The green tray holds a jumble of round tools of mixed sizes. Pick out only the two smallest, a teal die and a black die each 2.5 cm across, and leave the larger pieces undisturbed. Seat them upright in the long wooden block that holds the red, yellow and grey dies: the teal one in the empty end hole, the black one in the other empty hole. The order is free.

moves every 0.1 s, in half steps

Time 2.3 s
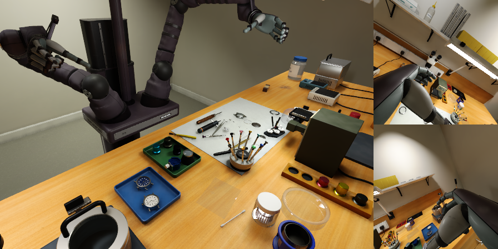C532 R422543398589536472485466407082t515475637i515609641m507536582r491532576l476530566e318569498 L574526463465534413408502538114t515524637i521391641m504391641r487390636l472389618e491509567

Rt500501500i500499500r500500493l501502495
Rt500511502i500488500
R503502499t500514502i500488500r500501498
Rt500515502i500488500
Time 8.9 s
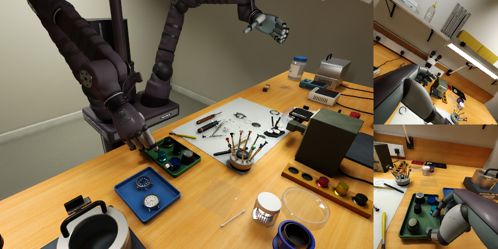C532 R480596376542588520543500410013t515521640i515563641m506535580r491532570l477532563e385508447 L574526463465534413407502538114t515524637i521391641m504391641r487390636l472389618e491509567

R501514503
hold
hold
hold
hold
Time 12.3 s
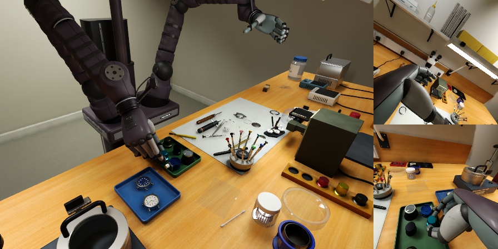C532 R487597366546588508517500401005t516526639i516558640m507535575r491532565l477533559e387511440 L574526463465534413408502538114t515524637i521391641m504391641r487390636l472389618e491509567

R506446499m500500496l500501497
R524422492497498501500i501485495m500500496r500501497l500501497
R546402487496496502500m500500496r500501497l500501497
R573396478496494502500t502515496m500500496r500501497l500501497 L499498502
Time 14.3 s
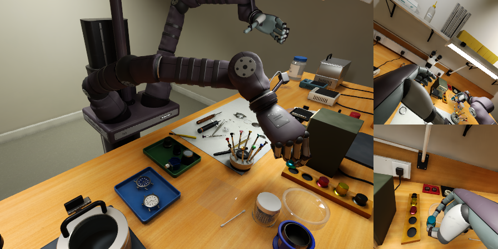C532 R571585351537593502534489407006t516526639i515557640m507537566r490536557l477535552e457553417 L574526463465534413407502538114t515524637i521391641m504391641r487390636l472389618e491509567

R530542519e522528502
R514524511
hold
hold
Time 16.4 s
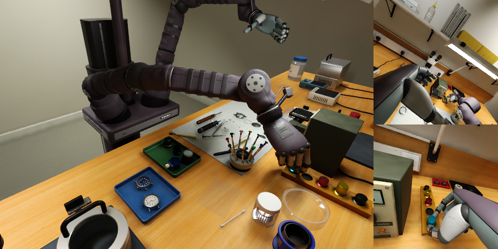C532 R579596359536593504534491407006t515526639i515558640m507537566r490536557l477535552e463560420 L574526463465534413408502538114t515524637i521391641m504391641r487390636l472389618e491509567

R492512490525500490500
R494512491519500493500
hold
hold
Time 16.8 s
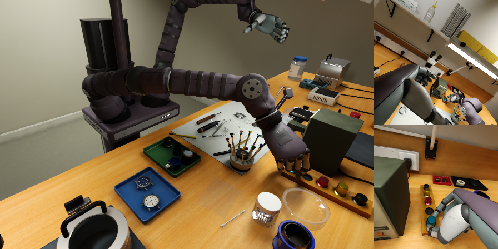C532 R578597358540590514534500406006t516526639i515558640m507537566r490536557l477535552e464562419 L574526464465534413408502538114t515524637i521391641m504391641r487390636l472389618e491509567

hold
hold
R497504501
R497502501t499511497i501489496
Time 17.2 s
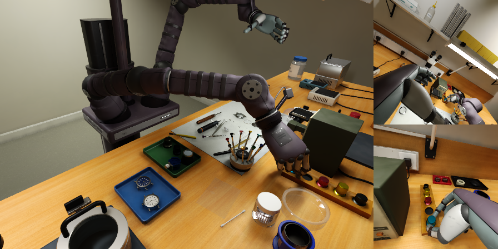C532 R578597358540590515534500406006t517526639i515557640m507537566r490536557l477535552e464562419 L574526463465534413408502538114t515524637i521391641m504391641r487390636l472389618e491509567

Rt500504499i501496499
Rt500499500i500501500
Rt500497500i500503500
Rt499495500i500504499
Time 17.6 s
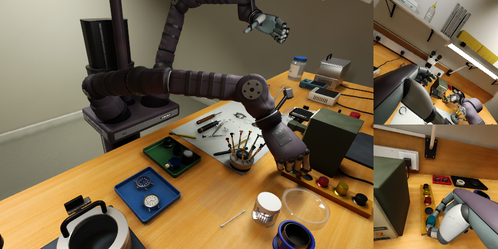C532 R578597358540590515534500406009t517525639i515560640m507537566r490536557l477535552e464562419 L574526463465534413408502538114t515524637i521391641m504391641r487390636l472389618e491509567

Ri500504500
Rt499496500
Rt499496501i500503501
R499498502t499496501
R499484502497500501500i500504501
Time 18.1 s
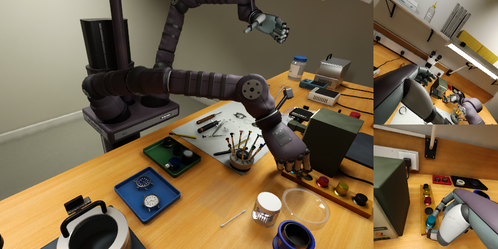C532 R578597358540590515534500406013t517521639i515562640m507537566r490536557l477535552e464562419 L574526463465534413408502538114t515524637i521391641m504391641r487390636l472389618e491509567

R498468503493500500500t499495500i500506501m500499503r500498503l500499503
R493446507485502502500t499496500m500499507r501497507l500498505
R484430511477504502500t499499500i500501500m500499507r501496508l500499506
R466412516477508499500t499501500m500500508r500499507l500499506e439416488
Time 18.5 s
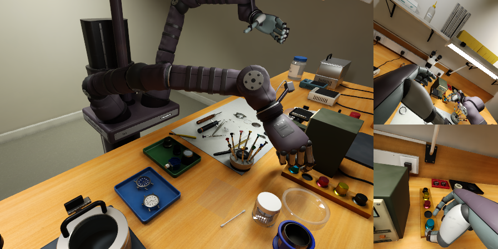C532 R578591358539592509533495406020t516516640i515567641m507536572r491533564l477534556e463558421 L574526463465534413408502538114t515524637i521391641m504391641r487390636l472389618e491509567

R444402521483514497500m500499507r500499505l500499505e415398484
R417402526491518492500r500500504l500498504e392386484
R394414532498520492500e375382492
R378434536502522489500m500500501
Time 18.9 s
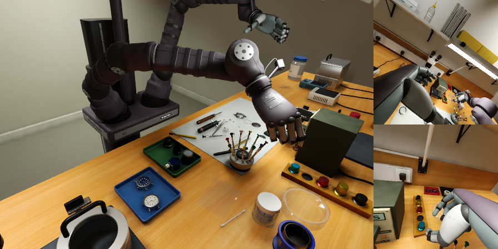C532 R568576361542591498525486404018t515518640i515566641m507535579r491532570l477532562e448541418 L574526463465534413408501538114t515524637i521391641m504391641r487390636l472389618e491509567

R366454540506524490500
R362474543507526488500
R359488543510526488500
R358502545510526488500
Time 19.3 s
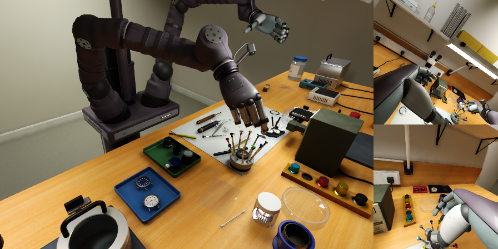C532 R548570367548588494511488401018t515518640i515566641m507535580r491532570l477532562e426524422 L574526463465534413408502538114t515524637i521391641m504391641r487390636l472389618e491509567

R358510545512528489500
R358520545512528489500
R359528543512528489500
R362536543511526490500
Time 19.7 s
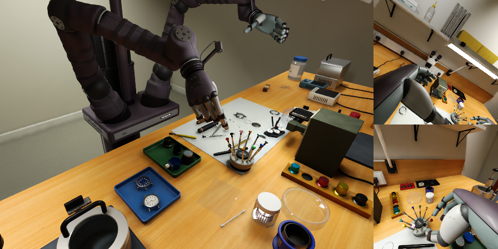C532 R529571373553585492497492400018t515518640i515566641m507535580r491532570l477532562e407514431 L574526463465534413408502538114t515524637i521391641m504391641r487390636l472389618e491509567

R365542542510524492500
R370548541508522491500
R378550539507522493500
R393550534506518494500
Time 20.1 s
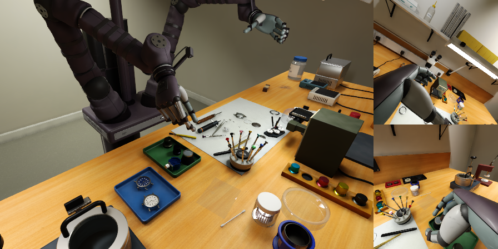C532 R506579380556582488482498402018t515518640i515566641m507535580r491532570l477532562e393509442 L574526463465534413408502538114t515524637i521391641m504391641r487390636l472389618e491509567

R411544529505514496500
R435534520504510498500
R453526515
R473514509500504500500
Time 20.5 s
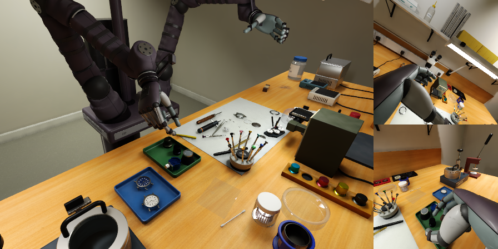C532 R495584383557581486475500403018t515518640i515566641m507535580r491532570l477532562e386508449 L574526463465534413408502538114t515524637i521391641m504391641r487390636l472389618e491509567

hold
hold
hold
hold
R501512487
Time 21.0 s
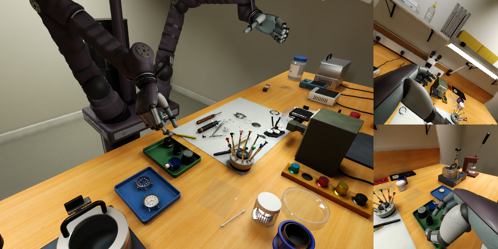C532 R492586384557581485474500403018t515518640i515566641m507535580r491532570l477532562e385508450 L574526463465534413408502538114t515524637i521391641m504391641r487390636l472389618e491509567

R507524471
R508538460
R510542461
R508542472
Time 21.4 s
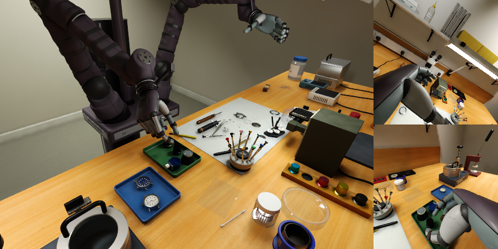C532 R494590380557581485474500403018t515518640i515566641m507535580r491532570l477532562e389509445 L574526463465534413407502538114t515524637i521391641m504391641r487390636l472389618e491509567

R509540482i500499500
R505538492t500505500i500495499m500500499
R503530495t500503500i500497500m500500501
R501520498t500506499i500494498m500500499r500500499
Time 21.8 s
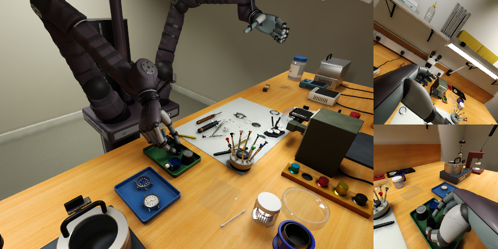C532 R495597376557581485474500403013t515521640i515563640m507535579r491532570l477532562e392510440 L574526463465534413407502538114t515524637i521391641m504391641r487390636l472389618e491509567

Rt500499500i500501500m500500501r500500501
Rt500499500
R499500502i500502501r500500501
hold
hold
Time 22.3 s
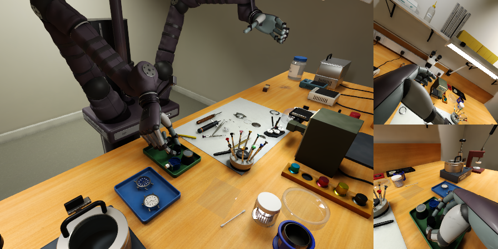C532 R495598376557581485474500403013t515521639i515563640m507535580r491532571l477532562e392510439 L574526463465534413408502538114t515524637i521391641m504391641r487390636l472389618e491509567

R502498501t500505500i500495500
R503498502
Ri500495500
R502498501t500504500i500498500
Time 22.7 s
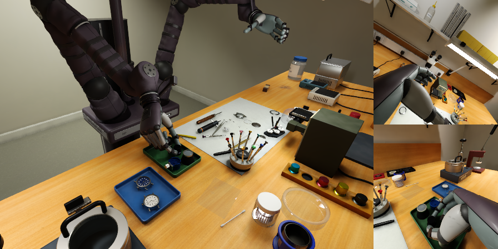C532 R496598376557581485474500403008t515525639i515560641m507535580r491532571l477532562e393511439 L574526463465534413408502538114t515524637i521391641m504391641r487390636l472389618e491509567

Rt500504499i500495498m500500499r500500499
R498496499t500509498i501490496m500500496r500500496l500501497
R497482501t501512497i502486495
R500462500m500500496r500500496l500501497
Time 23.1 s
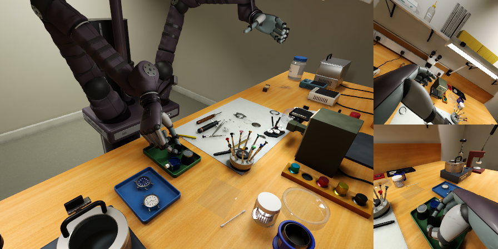C532 R496597376557581485474500403006t515526639i516558640m507535576r491532567l477533559e393510439 L574526463465534413408502538114t515524637i521391641m504391641r487390636l472389618e491509567

R510438495t501514496i501486495m500500496r500501496l500501497
R523422486497498501500m500500496l500501497
R543408473497496501500m500500496r500501497l500501497
R562402461494494501500t501514497i502485495m500500496r500501497l500501497
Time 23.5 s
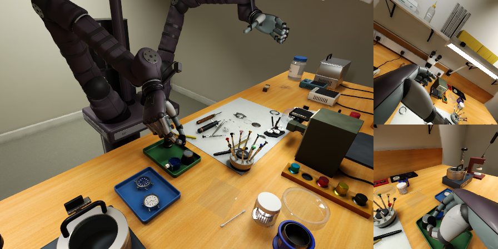C532 R500586374557581485475499403005t515526639i514558640m507535571r491534563l477534556e392510441 L574526463465534413408502538114t515524637i521391641m504391641r487390636l472389618e491509567

R582406453494494501500t501515496m500500496r500501497l500501497
R595416444493494500500m500501496r500501497e560524443
R605428439493494500500r500501497l500501498
R612440436493494500500
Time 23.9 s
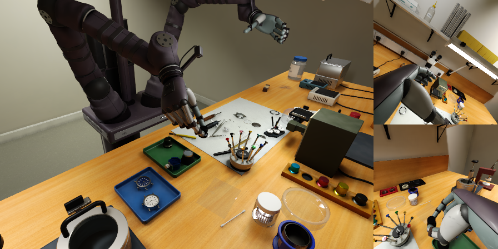C532 R515573365557581484479496402006t515526639i514557641m507536567r491535558l477535553e400513434 L574526463465534413407502538114t515524637i521391641m504391641r487390636l472389618e491509567

R619454436493494500500i503485494m500502499r500502498
R626466440491492499500
R629482442491492499500
R631496446491492499500
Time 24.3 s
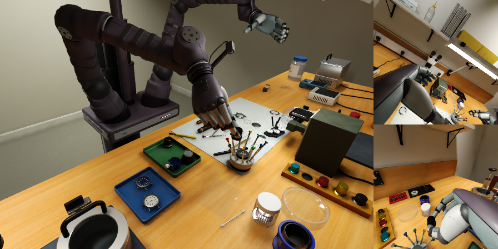C532 R533568356557581484483492402006t515526639i516557641m507538566r491537557l477535552e416520423 L574526463465534413407502538114t515524637i521391641m504391641r487390636l472389618e491509567

R633512451490494501500
R631526457490494501500
R630542466491494499500
R628554474491494499500
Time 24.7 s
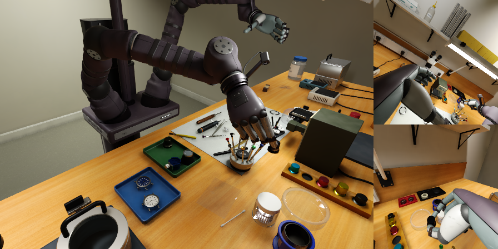C532 R553571349556581483487488402006t515526639i516557641m507538566r491537557l477535552e436533418 L574526463465534413407502538114t515524637i521391641m504391641r487390636l472389618e491509567

R621568484491494499500
R611574492491494499500
R595574499491494499500
R576568503
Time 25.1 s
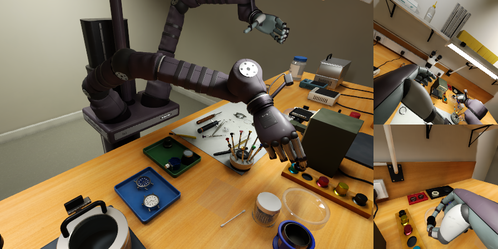C532 R573583346557580482491484402006t515526639i516557641m507538566r491537557l477535552e454548418 L574526463465534413407502538114t515524637i521391641m504391641r487390636l472389618e491509567

R555552506
R536538506
hold
hold
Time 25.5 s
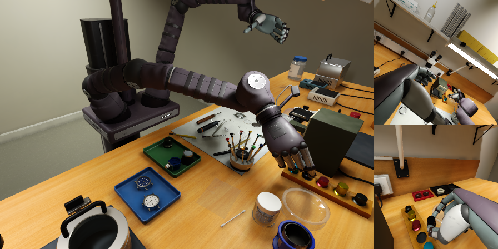C532 R580589347557580481491483402006t515526639i516557641m507538566r491537557l477535552e462557421 L574526463465534413407502538114t515524637i521391641m504391641r487390636l472389618e491509567

R500502500
hold
hold
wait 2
Rt502515496i501485494
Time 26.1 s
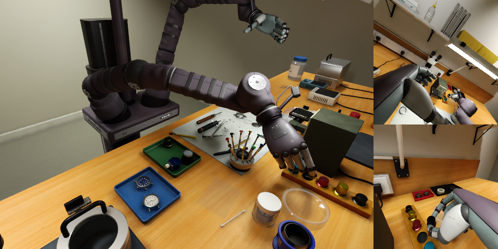C532 R580590347557580481491483402006t515526639i516557641m507538566r491537557l477535552e463557421 L574526463465534413408502538114t515524637i521391641m504391641r487390636l472389618e491509567

hold
hold
hold
R504500512500504500500
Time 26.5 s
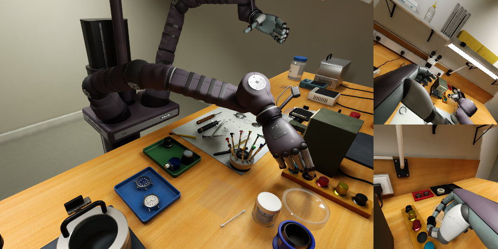C532 R580590347557580481491483402006t516526639i515557640m507538566r491537557l477535552e463557421 L574526463465534413408502538114t515524637i521391641m504391641r487390636l472389618e491509567

R513502525499508502500
R522508533501510503500
R522510533500510504500
R517516525501508503500
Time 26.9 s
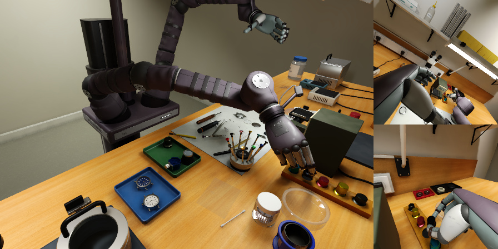C532 R583591351555580479487483402006t516526639i515557640m507538566r491537557l477535552e467560425 L574526463465534413407502538114t515524637i521391641m504391641r487390636l472389618e491509567

R512518519
R504518512
R502518508
R500512504
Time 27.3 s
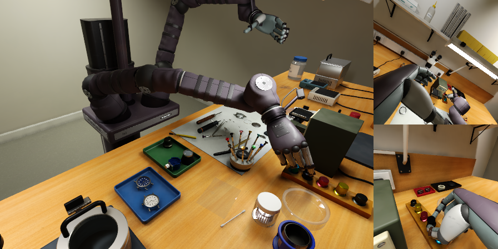C532 R585594353554581477485483403006t516526639i515557640m507538566r491537557l477535552e470563427 L574526463465534413408502538114t515524637i521391641m504391641r487390636l472389618e491509567

R498508503
R498506503
R496504502503500499500
R496504500507500497500
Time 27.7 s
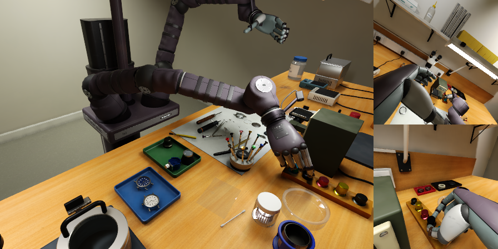C532 R585595353554581477485483403006t516526639i515557640m507538566r491537557l477535552e470563427 L574526463465534413408502538114t515524637i521391641m504391641r487390636l472389618e491509567

R495506497509500496500
R493506496512500496500
R494506494512500496500
R495504497509500496500
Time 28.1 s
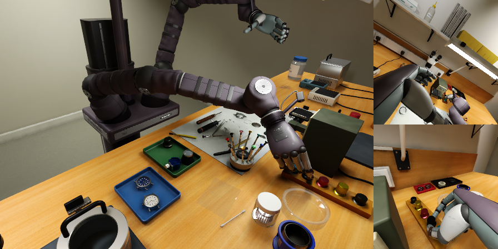C532 R585596353556581481485488402006t516526639i515557640m507538566r491537557l477535552e469564426 L574526463465534413408502538114t515524637i521391641m504391641r487390636l472389618e491509567

hold
hold
hold
Rt500511498i502489496
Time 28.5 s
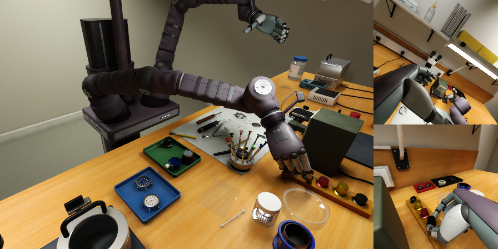C532 R585597353557581484485491402006t516526639i515557640m507538566r491537557l477535552e470564426 L574526463465534413408502538114t515524637i521391641m504391641r487390636l472389618e491509567

R496496500t500504499i501496499
R496484500t500499500i500501500
R496466500496498500500
R493442503491492499500t500497500i500502500e482474491
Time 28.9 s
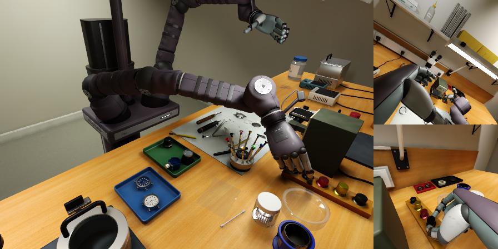C532 R585596353556581484485491402009t516525639i515559641m507538566r491537557l477535552e470564426 L574526463465534413408501538114t515524637i521391641m504391641r487390636l472389618e491509567

R487424509487488499500t500496500i500505500m500500501r500500501e462450481
R473406516489488495500t499493500i500507500m500498506r500498506l500498505e447424476
R459396524494492494500t499495500m500499507e434412482
R445388534503496492500i500502500m500499507r500498506l500498506e423404487
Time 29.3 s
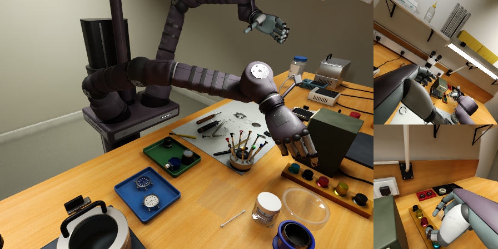C532 R583585354558579482490485402016t516519639i515565641m507537570r491535561l477534555e462554423 L574526463465534413408502538114t515524637i521391641m504391641r487390636l472389618e491509567

R432388540508500491500m500499507r500498506l500499505
R420396549514504490500m500499506r500498506l500499505
R410406552515506491500t500494501i500505500m500499504r500498505
R403422559515506491500t500483501i500517500m500500502
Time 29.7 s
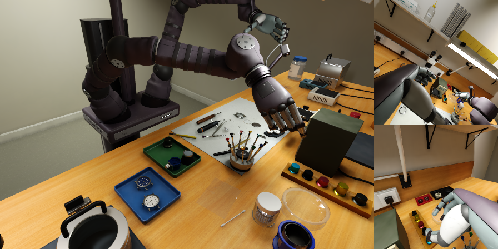C532 R571566362563577486488491401020t516517640i515567641m507535579r491532569l477532562e448538422 L574526463465534413408501538114t515524637i521391641m504391641r487390636l472389618e491509567

R402440558515506491500t500483500i500517500
R410464557511504493500
R422486548510504495500
R443506535
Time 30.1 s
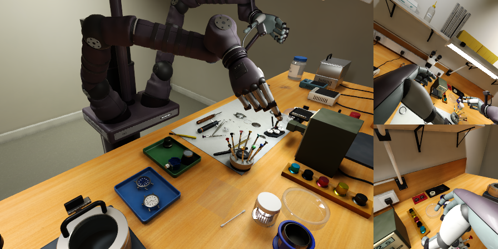C532 R557559370566574489485498401044t516500640i515584641m507535579r491532570l477532562e432525424 L574526463465534413408502538114t515524637i521391641m504391641r487390636l472389618e491509567

R462514523
R478514512
hold
hold
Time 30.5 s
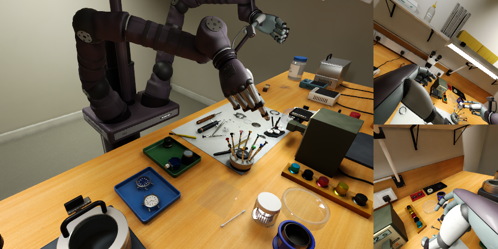C532 R553561373566574489485500401045t516500640i515584641m507535579r491532570l477532562e427522425 L574526463465534413408502538114t515524637i521391641m504391641r487390636l472389618e491509567

hold
hold
R497498501
hold
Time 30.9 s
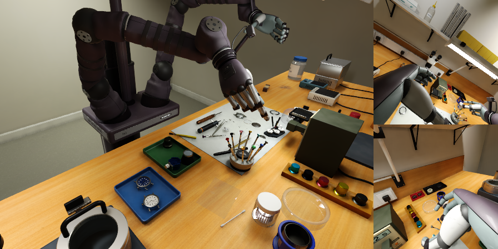C532 R553561373566574490485500401045t516500640i515584641m507535579r491532570l477532562e427522426 L574526463465534413408502538114t515524637i521391641m504391641r487390636l472389618e491509567

hold
hold
hold
